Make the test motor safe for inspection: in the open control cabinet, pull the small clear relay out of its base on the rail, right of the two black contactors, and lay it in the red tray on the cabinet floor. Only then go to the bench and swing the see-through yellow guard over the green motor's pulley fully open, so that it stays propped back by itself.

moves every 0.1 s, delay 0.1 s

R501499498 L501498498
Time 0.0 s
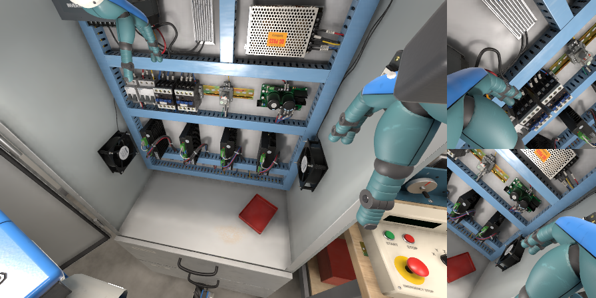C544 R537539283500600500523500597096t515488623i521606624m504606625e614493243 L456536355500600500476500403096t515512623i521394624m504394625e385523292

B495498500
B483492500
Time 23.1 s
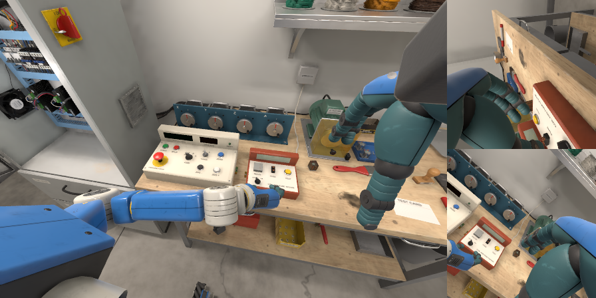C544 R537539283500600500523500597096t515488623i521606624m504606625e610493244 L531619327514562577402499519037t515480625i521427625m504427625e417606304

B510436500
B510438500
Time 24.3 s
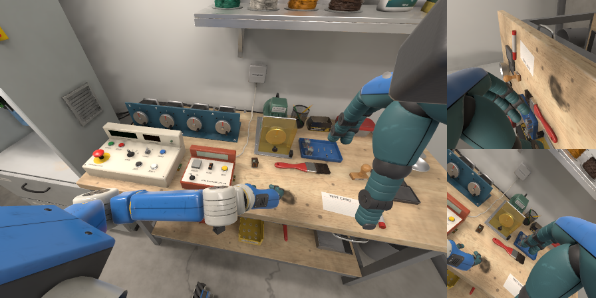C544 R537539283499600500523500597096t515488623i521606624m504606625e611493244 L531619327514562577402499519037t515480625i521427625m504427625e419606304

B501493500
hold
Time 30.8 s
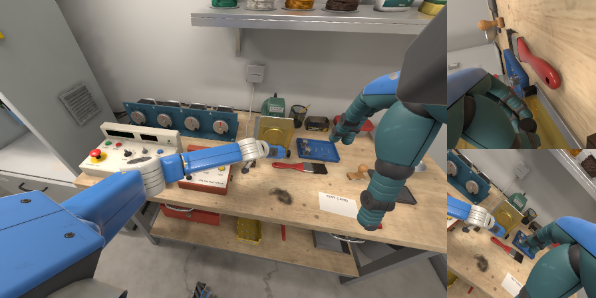C544 R537539283500600500523500597096t515488623i521606624m504606625e614493243 L553634386515558580402500518013t515470624i521438625m504446625e448593319

L496482486i499513496
L496477484499500501500t501481494
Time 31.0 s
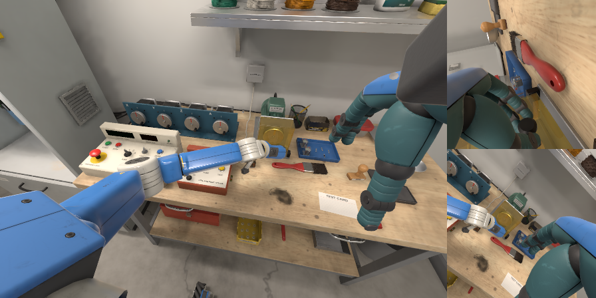C544 R537539283500600500523500597096t515488623i521606624m504606625e614493243 L553632384515558580402500518013t515470624i521438625m503447625e447593319

L496472483
L496467483499500500500
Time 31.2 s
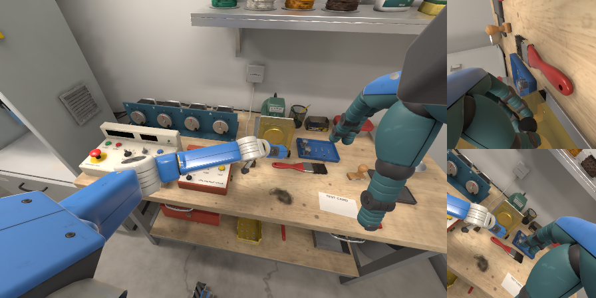C544 R537539283500600500523500597096t515488623i521606624m504606625e614493243 L552628381515559580402500518012t516470624i522438626m503447625e445593320

L496460484499500500500
L497455487498500500500t500482494i498515495m501504498
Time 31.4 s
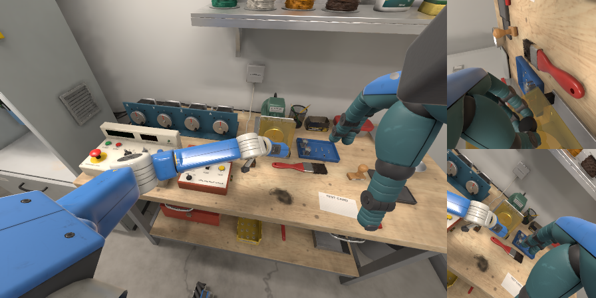C544 R537539283500600500523500597096t515488623i521606624m504606625e614493243 L552622378515559579402500518011t516469624i522438626m503448625e443591321

L498454490498500500500t500482495i498516495m501506498
L499455495498500500500
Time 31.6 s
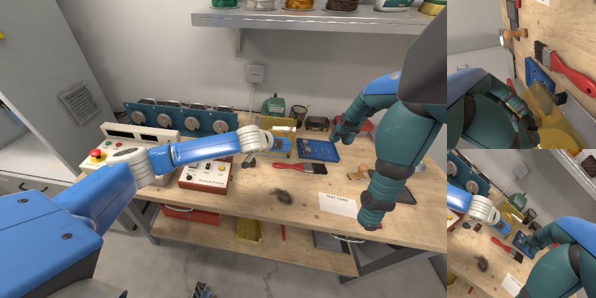C544 R537539283500600500523500597096t515488623i521606624m504606625e614493243 L551614376515561578402500518009t516468623i522440625m504448625e442588322

L500455499498500500500
L501454504498500501500
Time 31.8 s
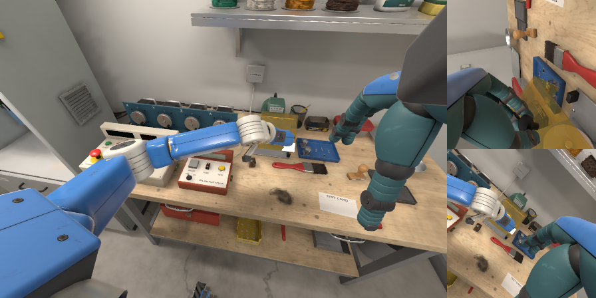C544 R537539283500600500523500597096t515488623i521606624m504606625e614493243 L551606375514562577402500518007t516468624i521441625m504450625e441584324

L502455509498500500500
L503456514498500500500
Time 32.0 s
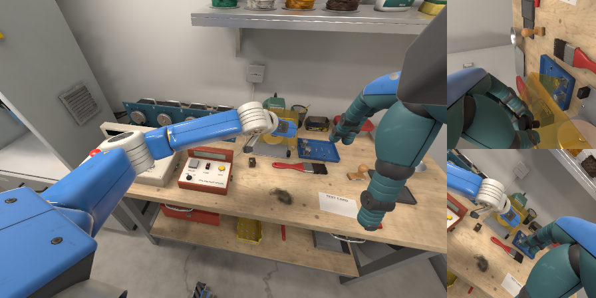C544 R537539283500600500523500597096t515488623i521606624m504606625e614493243 L552598377514563576402500518007t516467624i521442625m504449626e442578326

L503460517
L504462521499500500500t499483494i499511496m501507496
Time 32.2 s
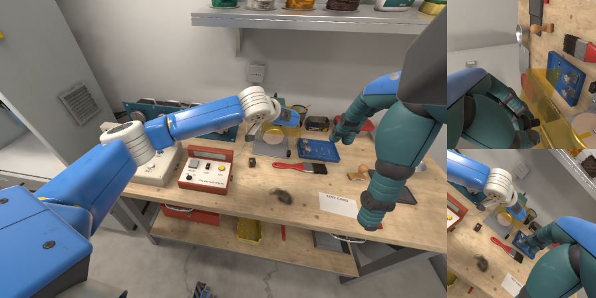C544 R537539283500600500523500597096t515488623i521606624m504606625e614493243 L552591380514564575402500518006t516467624i521443625m504448626e443573328

L505466522499500500500
L505471522499500500500
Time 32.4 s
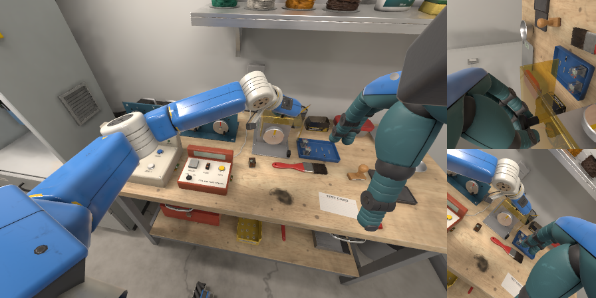C544 R537539283500600500523500597096t515488623i521606624m504606625e614493242 L553585385513565574402500518005t516466624i521443625m504448626e445568329

L504476519499501500500
L504480516t498485495i499509497m500508495
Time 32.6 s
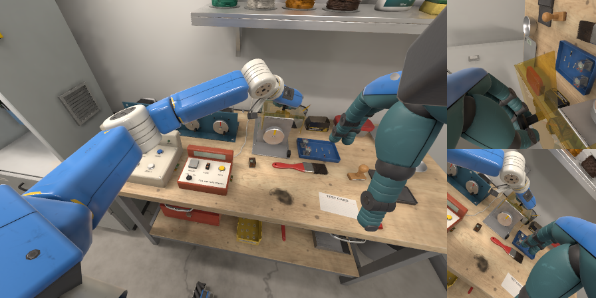C544 R537539282500600500523501597096t515488623i521606624m504606625e614493242 L554581389513566574402500518004t516465623i521444624m505448626e449564330

L503485510
L502490503
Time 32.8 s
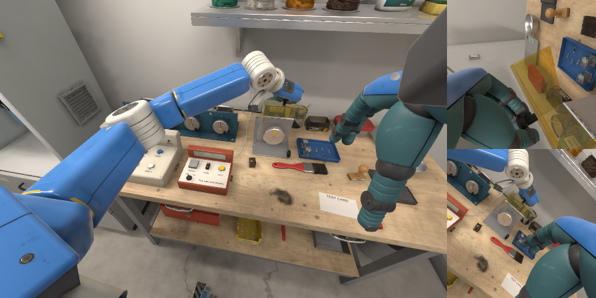C544 R537539282500600500523501597096t515488623i521606624m504606625e614493242 L554578393513567573402500518003t516465624i521444625m504450625e451561331

hold
hold
